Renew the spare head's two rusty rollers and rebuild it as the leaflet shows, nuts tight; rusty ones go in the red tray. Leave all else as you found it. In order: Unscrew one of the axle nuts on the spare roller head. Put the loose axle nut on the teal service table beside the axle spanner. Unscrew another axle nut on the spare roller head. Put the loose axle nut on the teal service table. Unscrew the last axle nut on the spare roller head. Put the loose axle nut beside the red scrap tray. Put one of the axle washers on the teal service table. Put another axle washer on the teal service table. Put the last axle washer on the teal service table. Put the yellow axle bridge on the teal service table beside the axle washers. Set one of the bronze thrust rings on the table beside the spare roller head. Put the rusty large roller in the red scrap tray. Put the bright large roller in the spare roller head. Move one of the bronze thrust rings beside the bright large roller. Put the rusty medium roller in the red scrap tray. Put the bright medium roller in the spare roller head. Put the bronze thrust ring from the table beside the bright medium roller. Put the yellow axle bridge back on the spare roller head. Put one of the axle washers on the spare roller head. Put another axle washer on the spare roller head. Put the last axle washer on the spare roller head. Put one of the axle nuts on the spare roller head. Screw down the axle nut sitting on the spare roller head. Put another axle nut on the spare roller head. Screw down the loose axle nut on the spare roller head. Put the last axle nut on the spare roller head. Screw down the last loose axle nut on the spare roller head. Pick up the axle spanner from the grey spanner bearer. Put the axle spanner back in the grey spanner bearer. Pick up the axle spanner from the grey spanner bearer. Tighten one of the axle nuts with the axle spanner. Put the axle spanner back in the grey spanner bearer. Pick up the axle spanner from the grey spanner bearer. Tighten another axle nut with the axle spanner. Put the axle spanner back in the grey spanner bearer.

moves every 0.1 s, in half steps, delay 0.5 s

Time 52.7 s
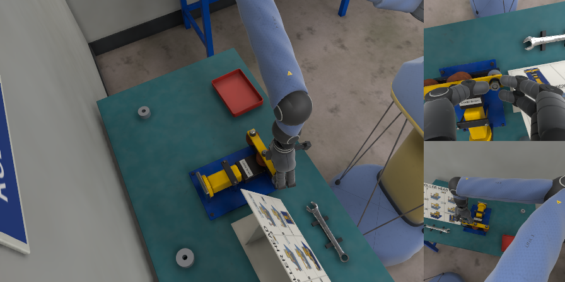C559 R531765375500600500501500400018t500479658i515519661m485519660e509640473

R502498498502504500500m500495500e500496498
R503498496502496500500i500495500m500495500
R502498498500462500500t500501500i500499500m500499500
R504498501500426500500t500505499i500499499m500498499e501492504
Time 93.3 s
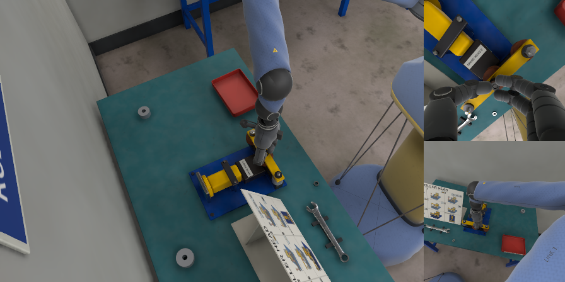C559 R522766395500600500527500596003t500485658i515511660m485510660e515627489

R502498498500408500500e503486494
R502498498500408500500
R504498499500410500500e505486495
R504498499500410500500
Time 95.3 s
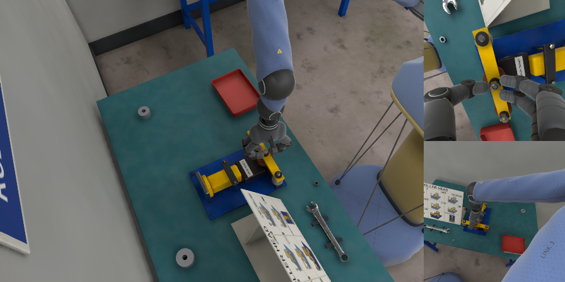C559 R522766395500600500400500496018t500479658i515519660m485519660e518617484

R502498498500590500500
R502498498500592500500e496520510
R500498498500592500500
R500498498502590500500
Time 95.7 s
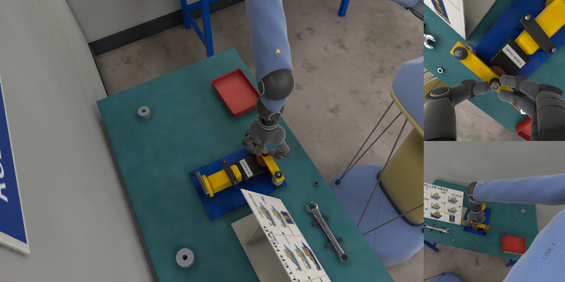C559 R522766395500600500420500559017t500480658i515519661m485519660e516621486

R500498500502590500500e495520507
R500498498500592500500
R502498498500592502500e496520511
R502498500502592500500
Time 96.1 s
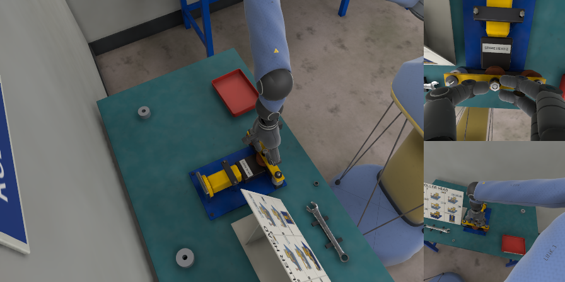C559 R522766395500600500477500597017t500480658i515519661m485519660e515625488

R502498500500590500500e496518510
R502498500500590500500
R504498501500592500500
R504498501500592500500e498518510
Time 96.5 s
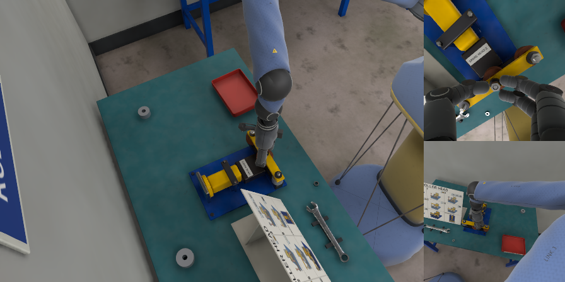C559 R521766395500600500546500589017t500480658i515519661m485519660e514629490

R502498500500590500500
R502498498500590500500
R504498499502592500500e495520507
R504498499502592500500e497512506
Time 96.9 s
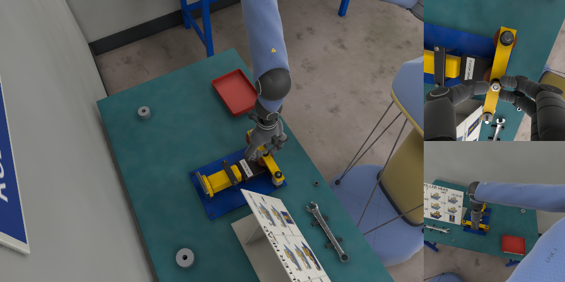C559 R521766395500600500592500538017t500480658i515519661m485519660e514633492

R504498499500590500500
R504498501500590500500e498518512
R504498501500592500500
R504498499500592500500e498514510
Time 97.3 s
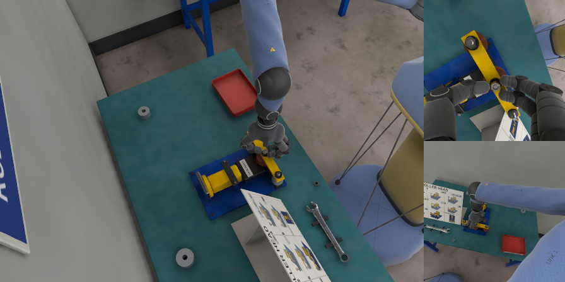C559 R521766396500600500595500469017t500480658i515519661m485519660e513636494

R504500499500590500500
R505498497500590500500
R505498497500592500500e497518504
R502498498500586500500t500504500i500495499m500496500
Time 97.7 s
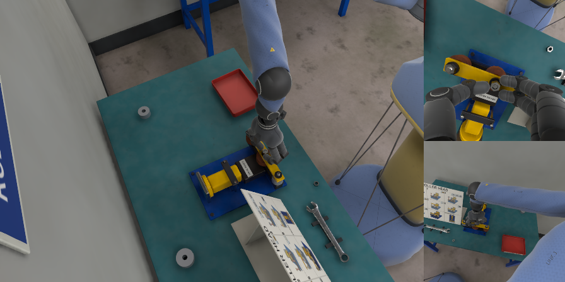C559 R522766396500600500552500415017t500480658i515519661m485519660e512639495

R502496498500554500500t500505500m500495500
R504498499500520500500i500495500
R504498499500506500500t500499500i500495500m500495500
Rt500498500i500495500m500495500
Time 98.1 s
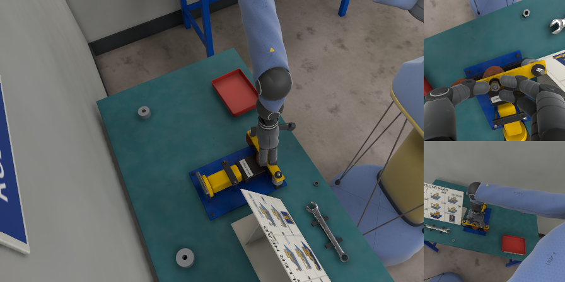C559 R522766396500600500485500401017t500480658i515519661m485519660e512642495

R503498496500502500500i500495500m500495500
R502498498500504500500i500495500m500495500
R502498498500504500500t500501500i500499500m500498500
R502498500500498500500t500504499i500499499m500499499
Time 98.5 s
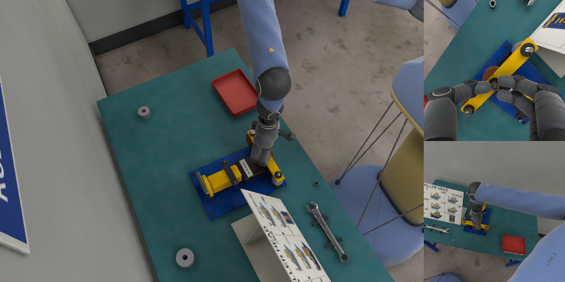C559 R522766396500600500452500412009t500483659i515514660m485515660e512643496

R502498500500464500500t500506497i500498498m500498498e502494498
R502496500500428502500t500507496i500496497m500497497
R502496500500414502500t500506497m500496498e504488503
R502496498500412500500t500506497i500495497m500496498
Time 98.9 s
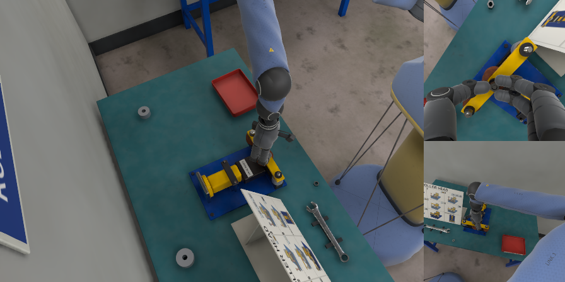C559 R522766396500600500450500413007t500481659i515509660m485510660e512643496

R500496498500410500500t500506497m500495497e503490496
R500496498500410500500i500494497
R500496498500410500500t500508496i500493497m500494497e503490496
R500496498500410502500
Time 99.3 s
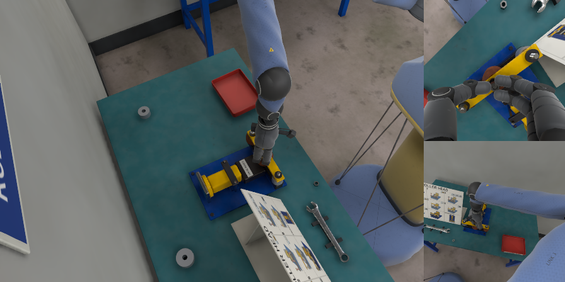C559 R522766396500600500484500401004t500483658i515509660m485510659e512641496

R500496498500412502500t500507497e503488496
R500496498500412500500
R500496498500410500500
R502496498500410500500e503488492
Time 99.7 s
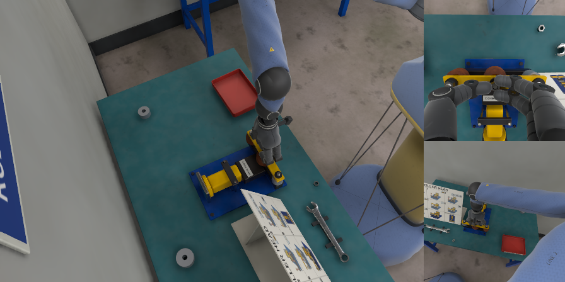C559 R522766396501600500550499414003t500484658i515509659m485509659e513638495

R502498498500410502500t500507496i500492496m500492496
R503498496500410502500e503486494
R502496498500410500500
R500496498500412500500
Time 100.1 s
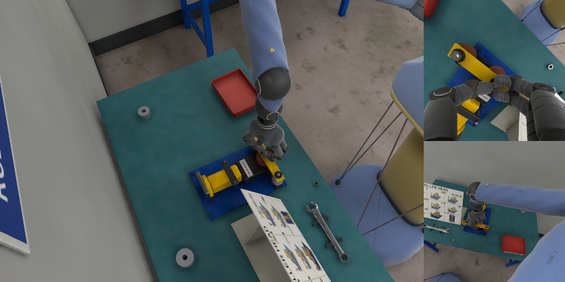C559 R521766396501600500594499465002t500485658i515509660m485509660e513636494

R502498498500412500500e503488494
R502498498500410500500
R502498498500410500500
R502496498500410500500e503488492
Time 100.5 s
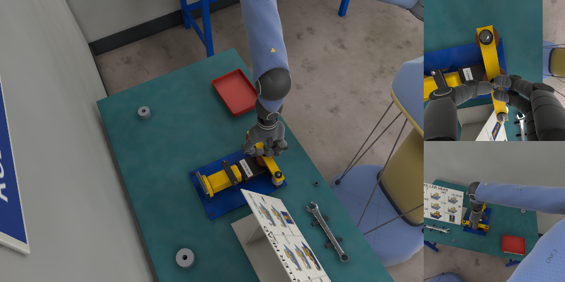C559 R521766395500600500594500534001t500485658i515509660m485509660e514632491

R502498498500410500500
R502498498500412500500e505482495
R502496498500412500500
R502496498500410500500
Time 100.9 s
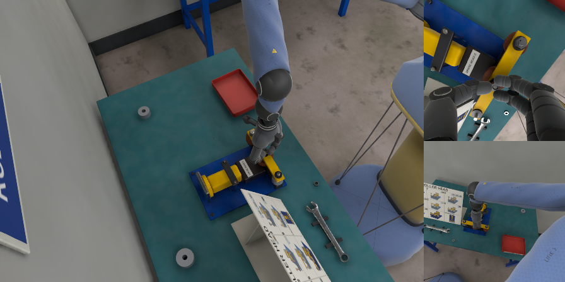C559 R521766395500600500551500586001t500485658i515508660m485509660e514629490

R502498498500410500500e502488498
R502496498500414500500
R502496498500424500500e495520515
R502496498500434500500
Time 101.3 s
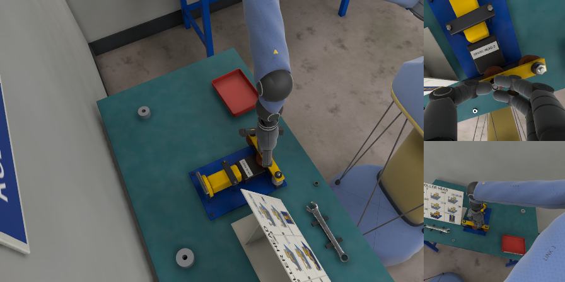C559 R522766395500600500485500599001t500485658i515508660m485509660e515624487

R502494498498440500500
R502492498500442500500
R502490498500442500500
R502488498500444500500
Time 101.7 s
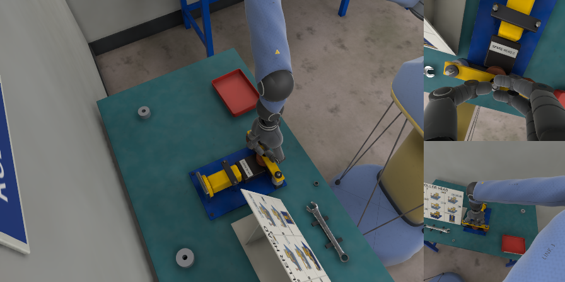C559 R522766395500600501427500568001t500485658i515508660m485508660e516624487

R502486498500450502500
R502482498500456502500t500508497i500491495
R502484498500474500500e504488501
hold
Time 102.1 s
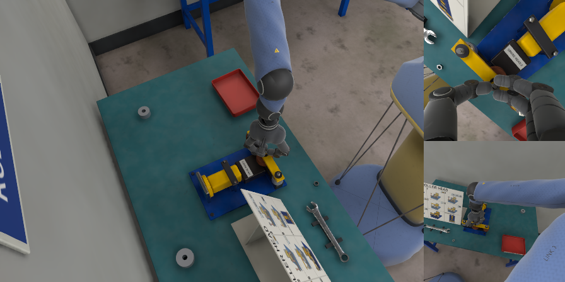C559 R522766395500600500404500528001t500485658i515508660m485508660e516623488

Rt500507497i500493496m500493496
Rt500505498i500496498m500496498
R502498500i500499499
R502492500
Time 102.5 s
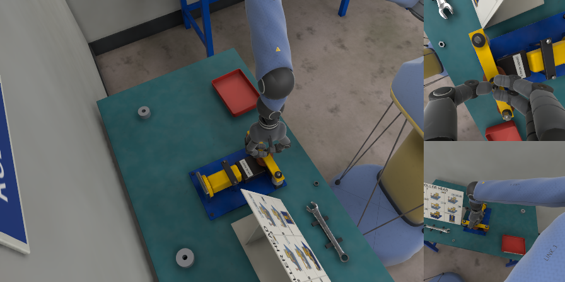C559 R522764395500600500400500492001t500485658i515508660m485508660e517621487

R502488498i500498499m500497498
R504488499t500507496i500496499m500495498
Rt500506497i500497499m500496498
hold
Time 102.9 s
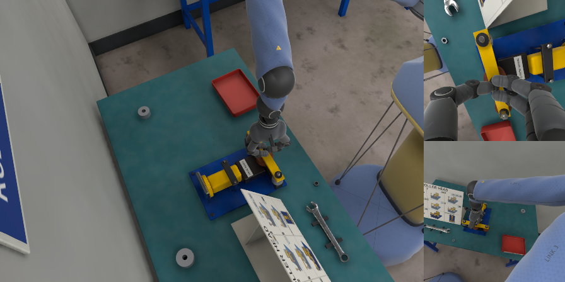C559 R522764395500600500400500491000t500486658i515504658m485506659e517620487

R502498498
R502496500
R503490515500502500500
R505484531500510500500
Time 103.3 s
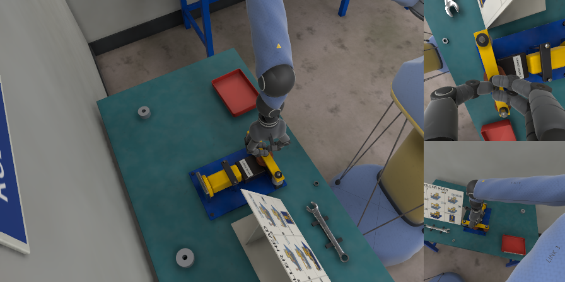C559 R522762395500600500400500492000t500486659i515505659m485506659e517619488

R507486544500540500500
R505490550500572500500e512510557
R504496547502588500500i500496498e511512555
R505498540502592500500t500507495m500495497e508518546
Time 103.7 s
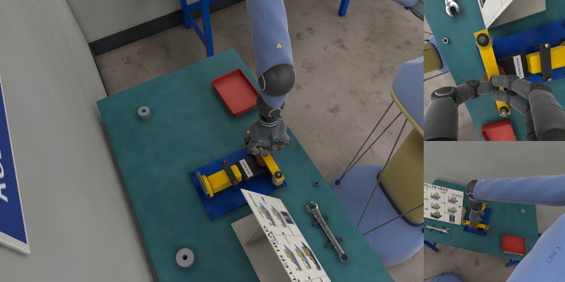C559 R522762396500600500400500492000t500486659i515505659m485506659e518619490

R506498536502590500500t500508495i500495498m500494497e508518548
R504496537500590500500e511520551
R505498540500590500500e513520553
R505498541502592500500e512520549
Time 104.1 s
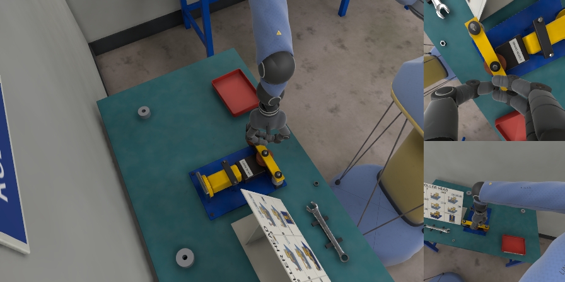C559 R523759406500600499405500530000t500486659i515505659m485506659e520620502

R505498540502592500500e514518549
R506498538500590500500e516520547
R505500540500590500500e517520552
R505504541502592500500e516522549
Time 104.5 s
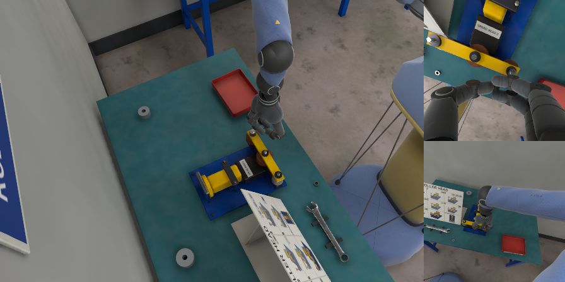C559 R523760415500600500447500585000t500486659i515504659m485506659e523624512

R505512543502590500500e516528549
R505522543500588500500e518532550
R507540544500586500500e514542547
R507560544502578500500e507554542
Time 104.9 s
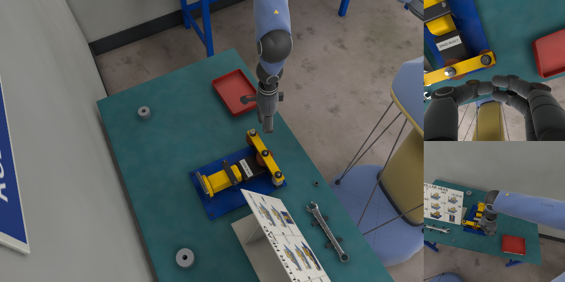C559 R524760424500600500514500599000t500486659i515504659m485506659e527627523

R504578533502550500500e497558526
R504590523500520500500e493558515
R505588517500506500500e491554506
R504576511
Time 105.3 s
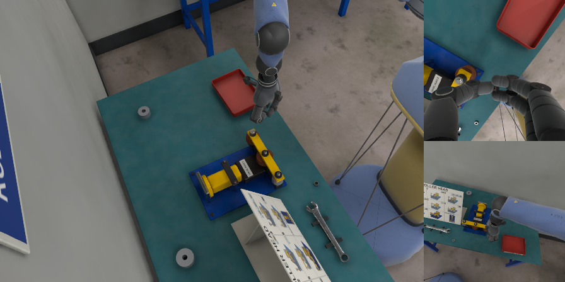C559 R524764434500600500574500567000t500486659i515504659m485506659e530634533

R505556505e496552511
R504536503e503556519
R502516500t500507495i500496498e505538517
Rt500506496i500497499m500496498e504516511
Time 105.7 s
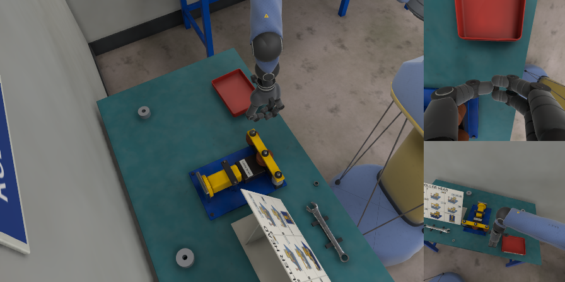C559 R525783442501600500591499541000t500486659i515504659m485506659e528646535

hold
Ri500499500m500498500
Rt500505497i500500501m500500501
Rt500501498i500505501m500504501
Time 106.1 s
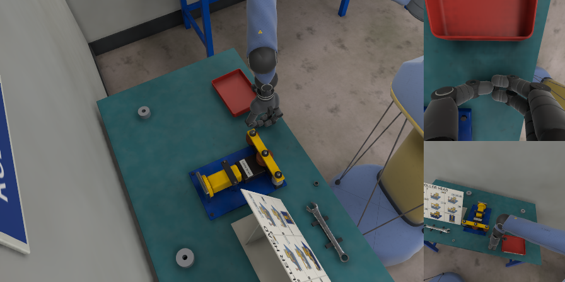C559 R525795443501600500591499540000t500487659i515504658m485505659e527656536

R502496498t500494499i500514502m500513502e506516513
Rt500489501i500514501m500514501e507522517
Rt500489501i500516502m500516502e506522513
R502496498t500493500i500516502m500514501
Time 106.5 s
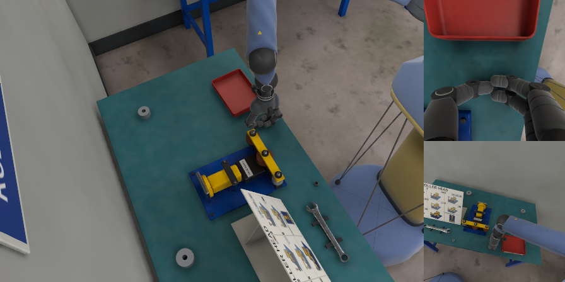C559 R525795443500600500591500540000t500486659i515503658m485504658e527656537

Ri500514501m500512501
Ri500512501m500509501
Ri500508501
R502496498
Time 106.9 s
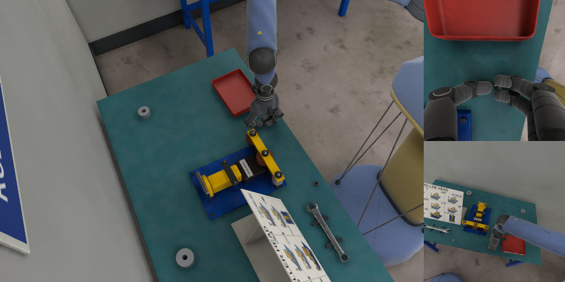C559 R525794443500600500591500540012t500480659i515514659m485515659e528659538

R504490499i500502502m500500501
R504480499i500500501m500499501
R502476498i500498501m500497500
R502478498i500497501m500496500
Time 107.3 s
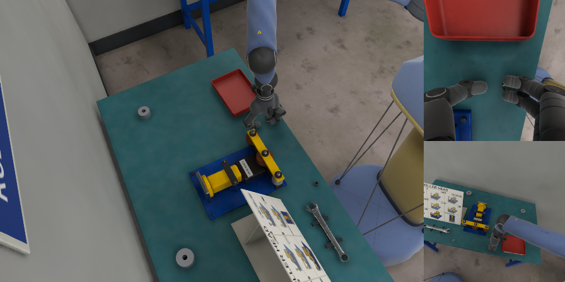C559 R525794443501600500591499540030t500475658i515527659m485528659e528659538

R502486498i500496501m500495500
Ri500496500
Ri500497500m500496499
Ri500498500m500497499
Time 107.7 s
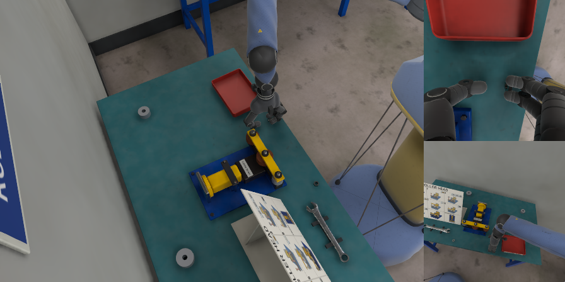C559 R525792443500600500591500541032t500475658i515530660m485529661e528658539

Ri500499499m500499499
Rt500508505i500502506m500502506
Rt500530511i500497517m500497517
Rt500551509i500491525m500491525
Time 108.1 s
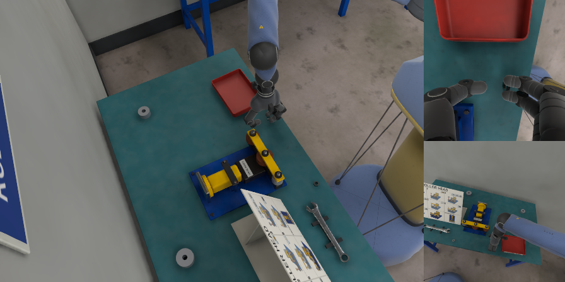C559 R525790443500600500591500540028t500475658i515525661m485525661e529657539

Rt500563495i500492522m500492522
Rt500548487i500487511m500487511
hold
Rt500525483i500481497m500481497
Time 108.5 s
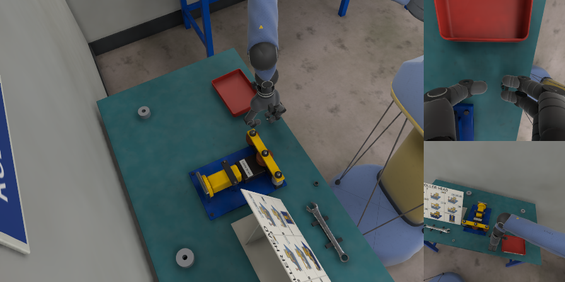C559 R525790443500600500591500540024t500478661i515525664m485525664e529657539

Rt500511492i500485496m500485496
Rt500505493i500481484m500482484
R506518501t500491498i500481462m500484462
Rt500479500i500489451m500490449
